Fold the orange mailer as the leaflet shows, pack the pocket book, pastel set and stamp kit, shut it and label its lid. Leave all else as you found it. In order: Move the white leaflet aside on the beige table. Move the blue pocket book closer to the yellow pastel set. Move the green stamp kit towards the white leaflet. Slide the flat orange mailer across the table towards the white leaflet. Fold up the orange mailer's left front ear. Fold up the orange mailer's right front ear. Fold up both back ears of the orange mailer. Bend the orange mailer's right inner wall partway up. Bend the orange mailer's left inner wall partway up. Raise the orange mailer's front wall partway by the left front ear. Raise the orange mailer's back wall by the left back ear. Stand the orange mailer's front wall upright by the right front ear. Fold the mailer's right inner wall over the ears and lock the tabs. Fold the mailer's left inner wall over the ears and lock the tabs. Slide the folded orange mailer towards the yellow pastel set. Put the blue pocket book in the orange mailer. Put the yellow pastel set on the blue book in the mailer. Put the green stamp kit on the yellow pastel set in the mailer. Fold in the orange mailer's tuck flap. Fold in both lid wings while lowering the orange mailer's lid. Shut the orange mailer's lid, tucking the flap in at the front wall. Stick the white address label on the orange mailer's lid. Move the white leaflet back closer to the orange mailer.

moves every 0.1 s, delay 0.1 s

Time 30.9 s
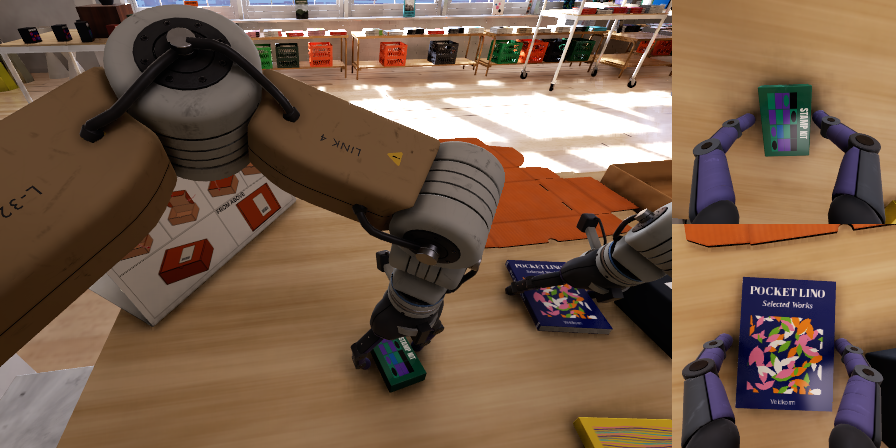C538 R593607348502588547600500495118t500433646i500567646e604525265 L519607319496599513594500533065t500541646i500459646e473515312 E521537

Rt500502500i500494500 Lt500495500i500505500
Rt500502500i500499500 Lt500495500i500505500
Rt500502500 Lt500495500i500505500
Rt500503500 Lt500495500i500505500
Rt500503500 Lt500499500i500501500
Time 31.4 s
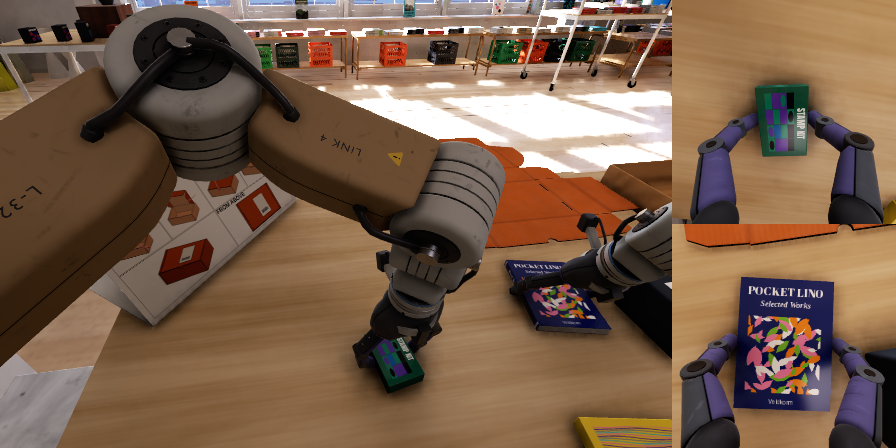C538 R593607348502588547600500495109t500438646i500564646e604525265 L519607319496599513594500533053t500534646i500464646e473515312 E521537

Rt500503500 Lt500494499i500509499
Rt500500501i500495501 Lt500489497i500517496
Rt500505501i500487502 Lt500486496i500521495
Rt500511502i500478503
Rt500514501i500476502 Lt500486497i500521496
Rt500515501 Li500521495
R498496499 L499496499
R498488499 L499488499
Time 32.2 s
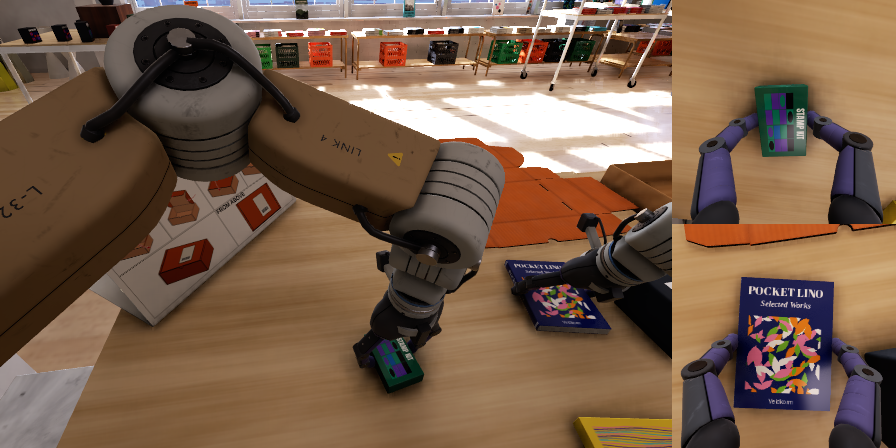C538 R593607348503588547600500495104t500440647i500561647e604525265 L519607319496599513594500533049t500532646i500466646e473515312 E521537

R499477499 L499478499
R499465499 L498467499e497475489
R499465498 L498467499e498474487
R499477499 L498478499
R499491499
